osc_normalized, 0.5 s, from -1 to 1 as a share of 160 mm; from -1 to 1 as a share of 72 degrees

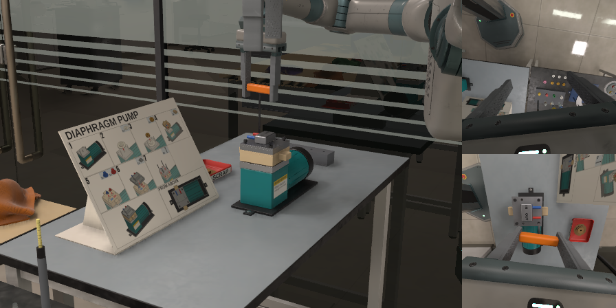R 537 -286 288, 1 0 -100, 90 -43 0, 79. L 377 460 533, 0 0 -100, 0 100 0, 128. Base. Camera 198 1347 640, 24 -93 -30, -97 -25 0

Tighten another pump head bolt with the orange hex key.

[-0.002, 0.000, -0.003, -0.006, -0.001, 0.818, -0.08, 0.000, 0.000, 0.000, 0.000, 0.000, 0.000, -1.00, 0.000, 0.000, 0.000]
